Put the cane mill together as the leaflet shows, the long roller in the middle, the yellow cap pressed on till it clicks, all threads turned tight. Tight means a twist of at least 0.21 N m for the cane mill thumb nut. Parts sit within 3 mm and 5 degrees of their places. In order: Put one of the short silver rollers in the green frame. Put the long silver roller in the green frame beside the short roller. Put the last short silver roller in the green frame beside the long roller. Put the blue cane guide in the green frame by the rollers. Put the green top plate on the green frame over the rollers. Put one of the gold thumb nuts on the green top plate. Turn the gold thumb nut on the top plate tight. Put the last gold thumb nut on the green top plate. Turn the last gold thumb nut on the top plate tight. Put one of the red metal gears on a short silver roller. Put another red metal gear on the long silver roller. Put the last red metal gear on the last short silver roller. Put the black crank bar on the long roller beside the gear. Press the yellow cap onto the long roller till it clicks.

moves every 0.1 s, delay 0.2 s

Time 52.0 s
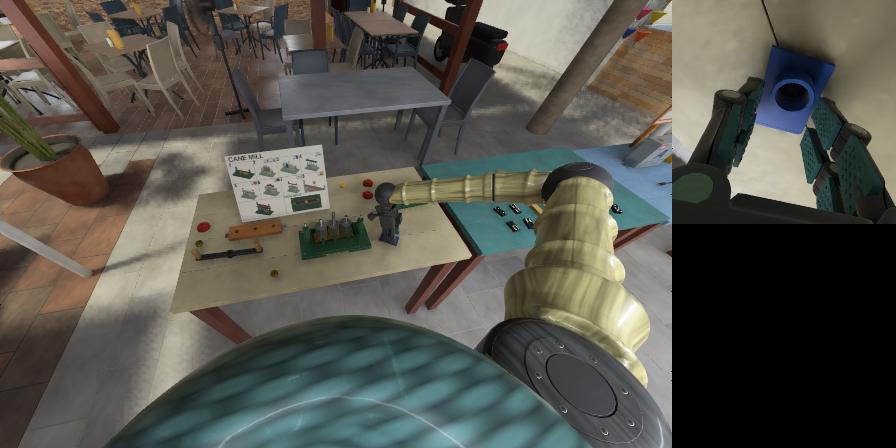C551 R559704395524596490540500591045e635591346 E483551

R499499499500500500460
R499500499500500500460
R500500500500500500460
hold
hold
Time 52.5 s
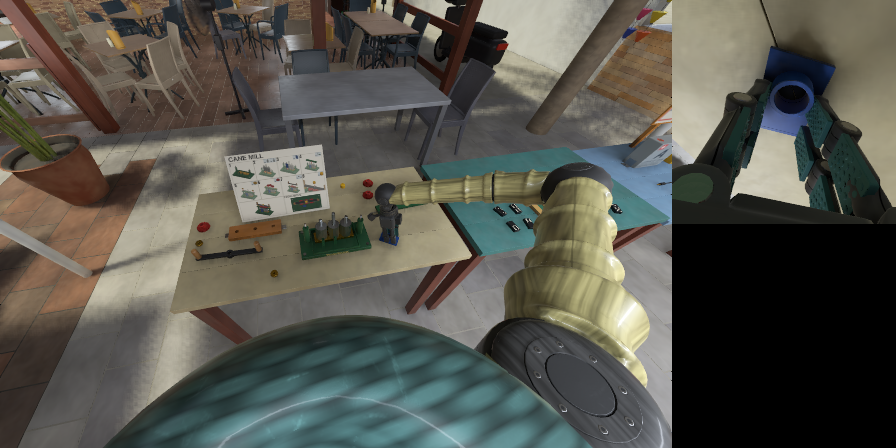C551 R559704394524597490540500591033e636591346 E483551

hold
R499490499
R497479498502501501500
R488471494509505507500
R478470487516510513500
R470477479520512516500
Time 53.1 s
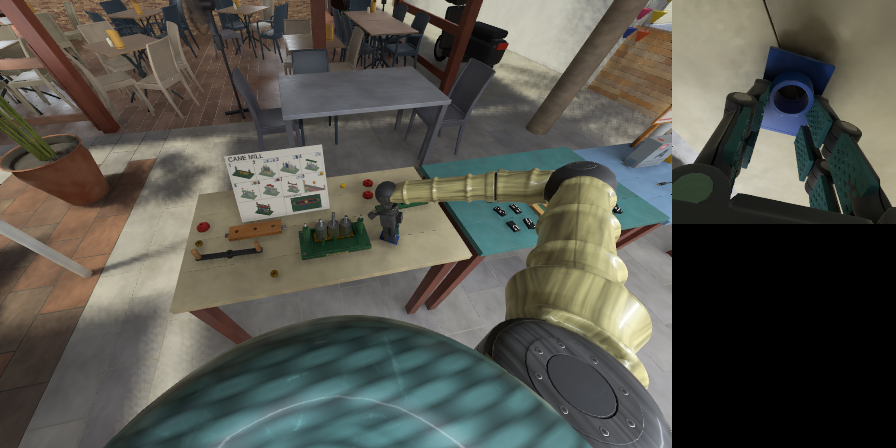C551 R558699394522597492542498591033e639588342 E483551

R464486474522512518500e523504474
R461490472522513519500e518510477
R461490472522513519500e515512481
R460489475523513519500
R457489479523513519500
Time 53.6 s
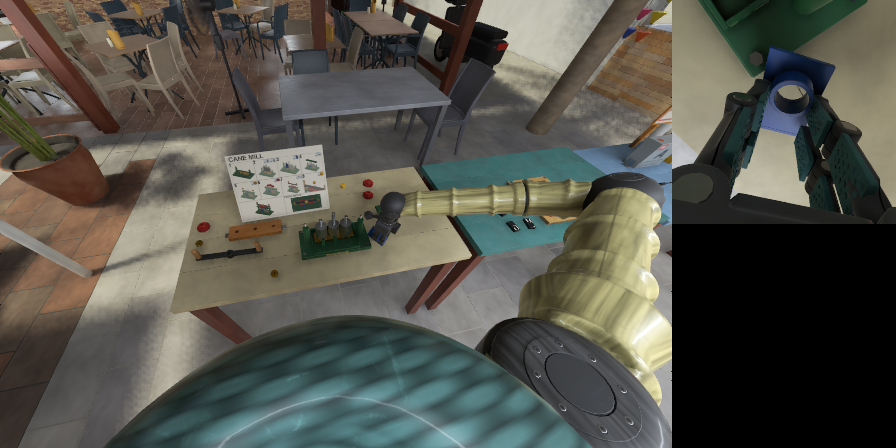C551 R541689382495596528565482574033e650590331 E483551

R456488486523512519500
R454488491523512518500
R453488496523513518500e471544518
R452488500523513519500
R451488502524513519500
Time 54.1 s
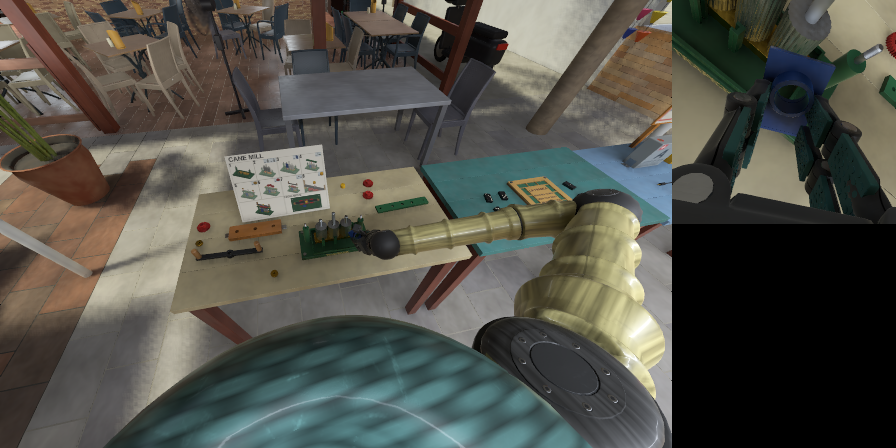C551 R518683375478570568586481547033e642605336 E483551

R453490502524513518500
R461502501520511515500
R472513501515508512500
R485516504509505507500
R493513507
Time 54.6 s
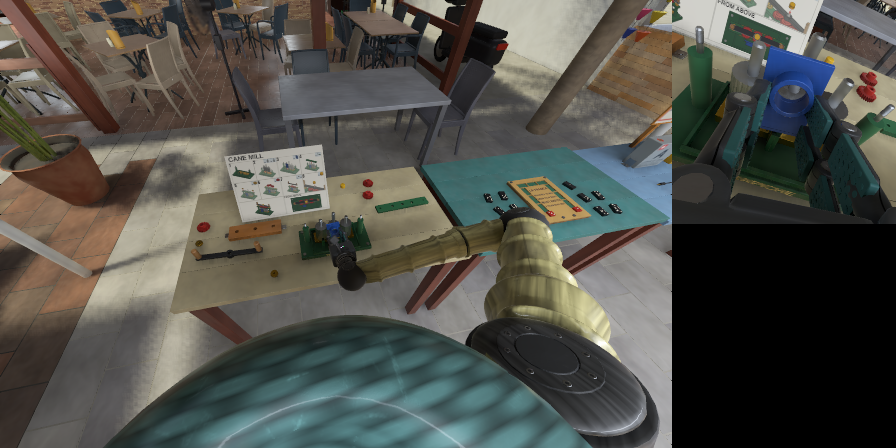C551 R496681376481532593598497522033e619631344 E483551

R497508505
Re501503498
hold
R500499500501500500500
hold
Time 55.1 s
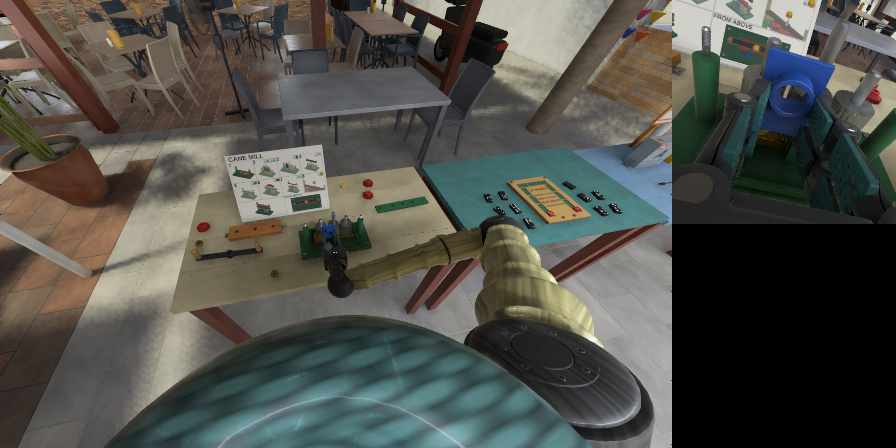C551 R493685378482527595598500518033e617635344 E483551

hold
hold
hold
R500500500
hold
hold
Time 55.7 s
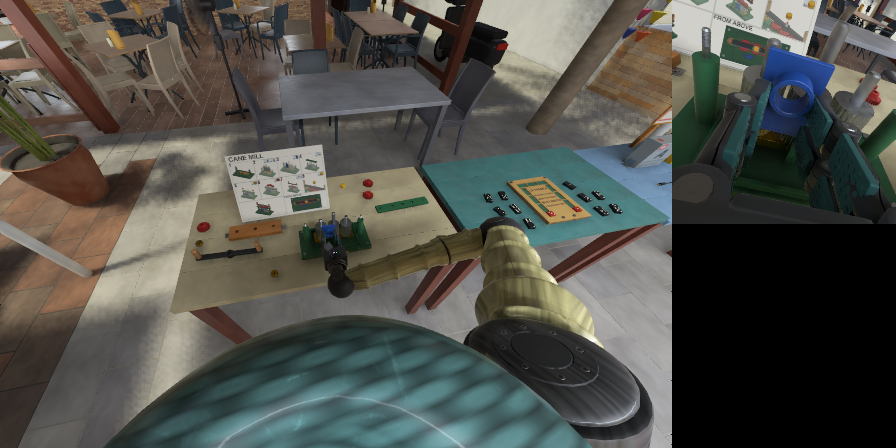C551 R493685379482526595598500518033e616635344 E483551

hold
R500502501501500501500
R500505502502500502500
hold
hold
hold
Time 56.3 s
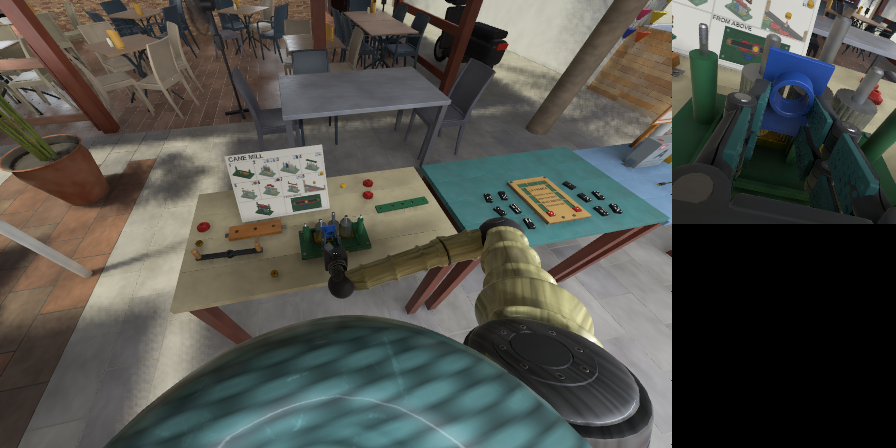C551 R493687379482524595598501518033e616635343 E483551

R500501499
R500503500
R500505500
R500505500
R500505500
R500505500
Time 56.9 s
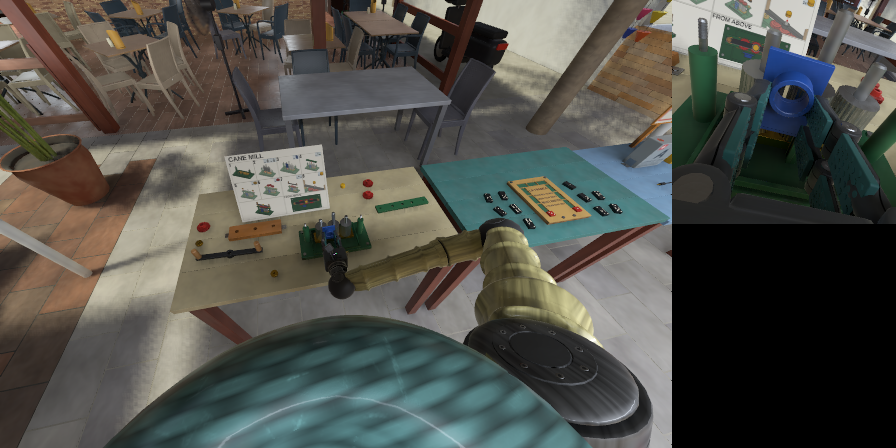C551 R494688379482524595598501518033e616636343 E483551

R500506499
R500505499
R500505500
R499505500
R499505500
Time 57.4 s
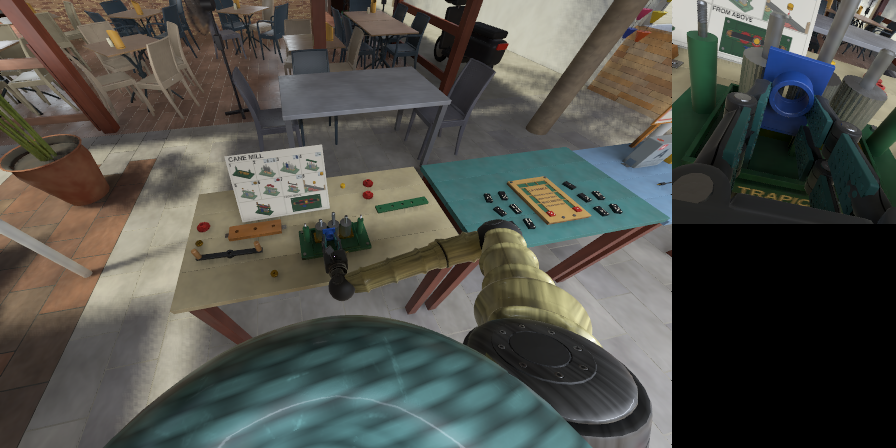C551 R494692379482524595598501518033e616637343 E483551

R500504500
R500505500
R499505499
R499505499
R500505500
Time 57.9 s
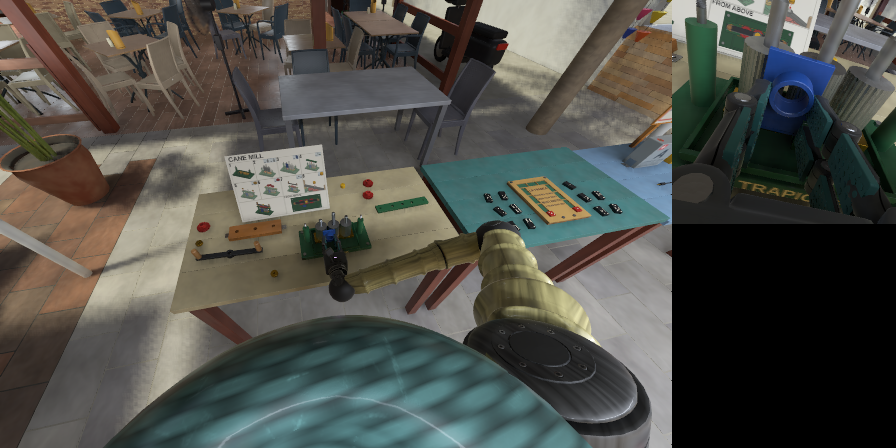C551 R494695379482524595598501518033e615638342 E483551

R500505500
R500505499
R499505499
R499505499
R500504500
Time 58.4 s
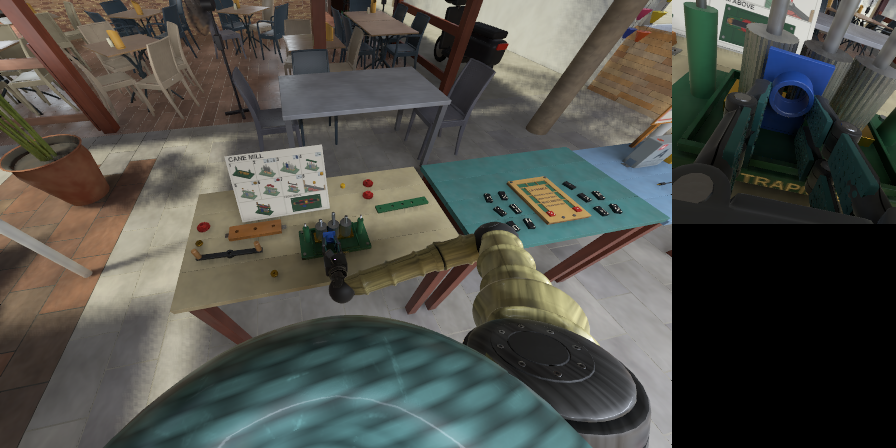C551 R494698379482524595598501518033e614639342 E483551

R500499500500500500500
hold
hold
hold
hold
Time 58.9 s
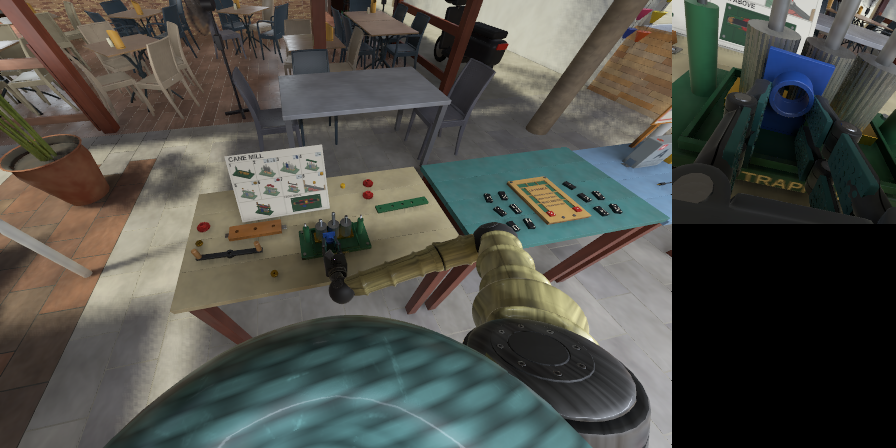C551 R494698379482524595598501518033e614639342 E483551

hold
R500500499500500500516
hold
hold
hold
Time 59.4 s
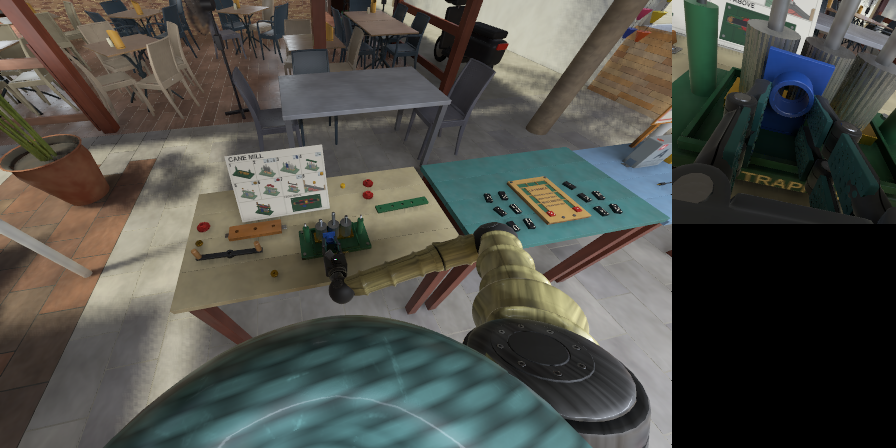C551 R494698379482524595598501518045e614639342 E483551

R500499499
R501494493
R503486486499501501500
R504471487496504503500
R505458494492508505500
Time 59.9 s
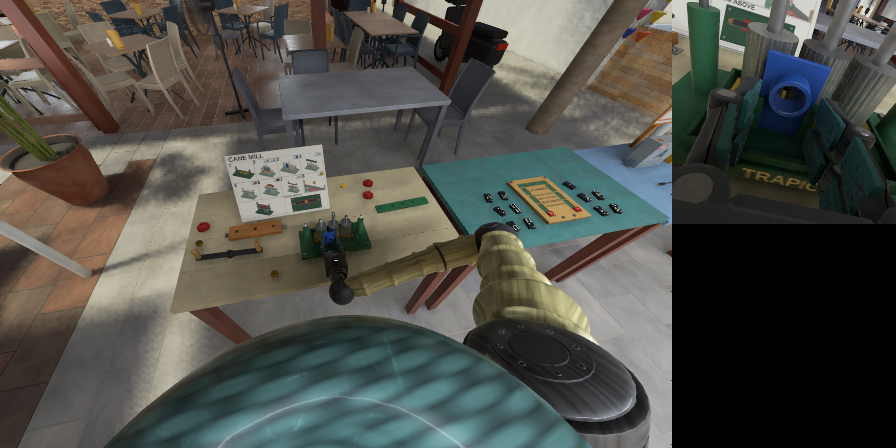C551 R494695376482525595598502518050e615639342 E483551

R504450501490511506500
R504448503489512507500e500489507
R506451505488512507500e499489507
R509454507488513507534e499488508
R512462511489513507500
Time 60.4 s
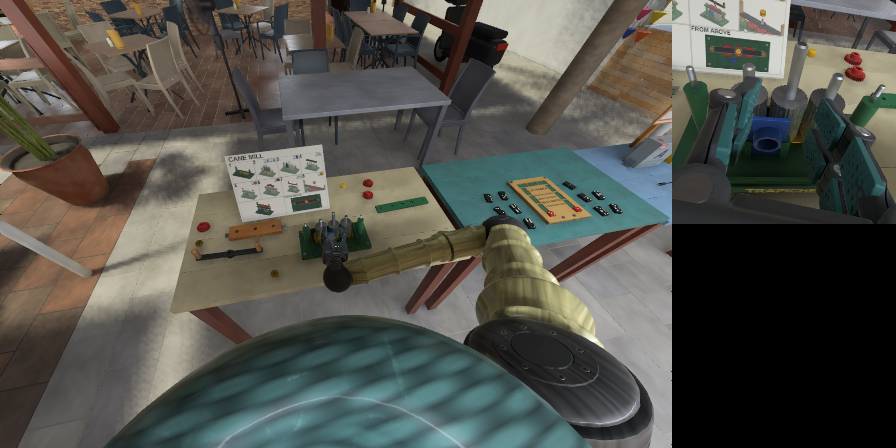C551 R497670376495541591599515498049e617632345 E483551

R515472514489512507500
R521481517489512507500
R526490521488513507500
R530501525488513507500
R533509528489512507500
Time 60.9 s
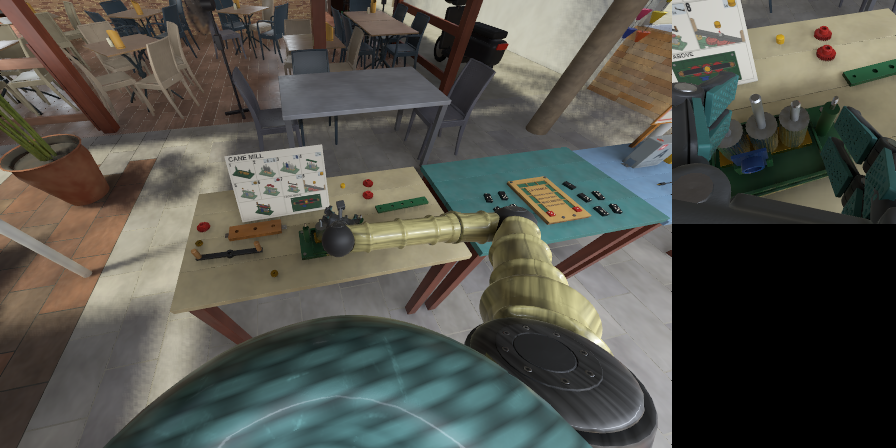C551 R507657384509560579593524472083e622625345 E483551

R536515530489512508500e526491483
R537518530489512508500e524492483
R537519530489511507500e522490485
R537519531489511507500e519489487
R537519531489511507500e516490489
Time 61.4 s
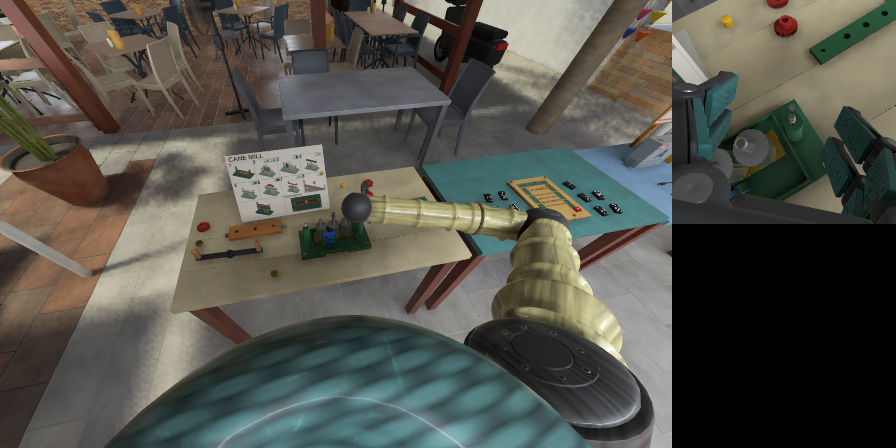C551 R526665400515577562580528446083e634619338 E483551

R537519530489511507500e513493490
R537519530489511507500
R536518530489511507500
R537518530489511507500
R536518530489512507500e503500497
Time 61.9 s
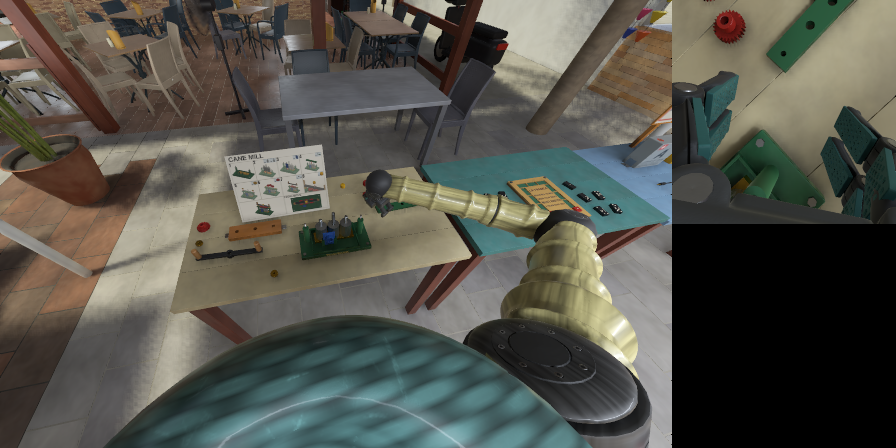C551 R547676417515590540562523425083e641615333 E483551

R536518530489512507500e499503500
R536519530489511507500e497503502
R537518530489511507500e494503505
R536518530490511507500e491505507
R533518528491511506500e488506509
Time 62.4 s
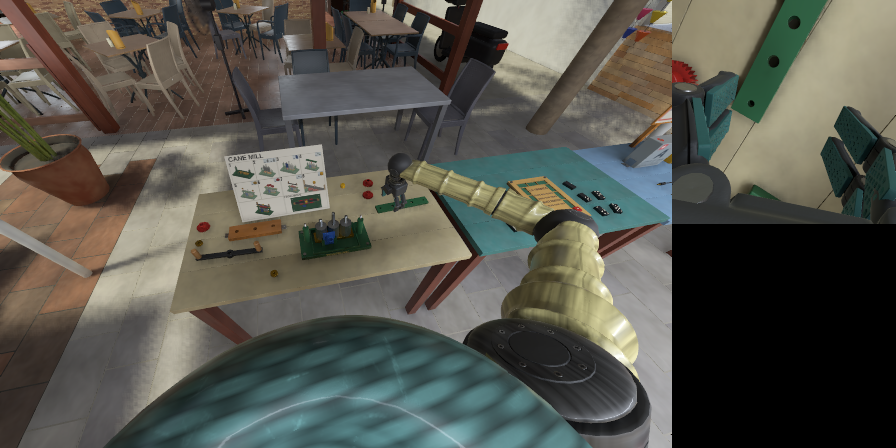C551 R567687433509598517541512410083e640616334 E483551

R531518526491510506500e485508511
R524514521493508505500
R516510514495506503500
R508504506
hold
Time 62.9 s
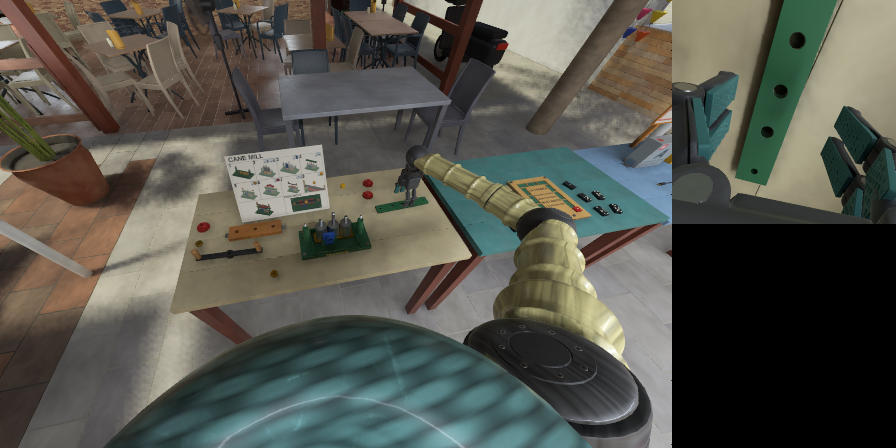C551 R582696446500600500525500403083e633620339 E483551

hold
hold
R497509500500500500479
R496518501
R496521501
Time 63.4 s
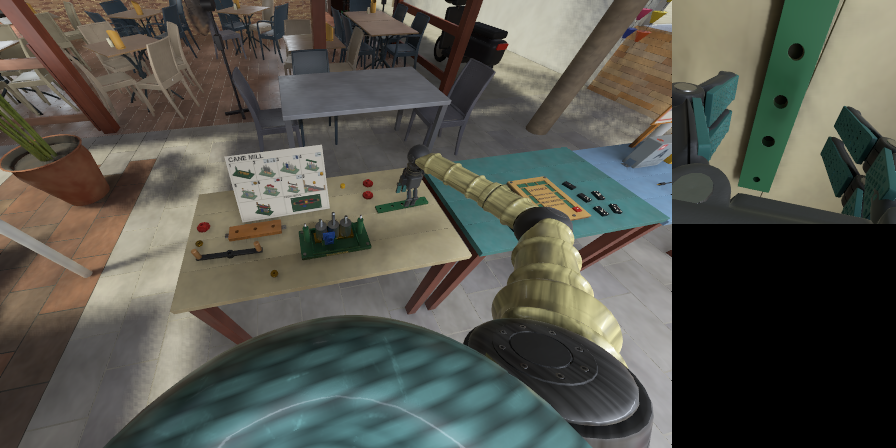C551 R582697446500600500525500403082e632620339 E483551

R498518501
R498514500
R498511500
R499506500
hold
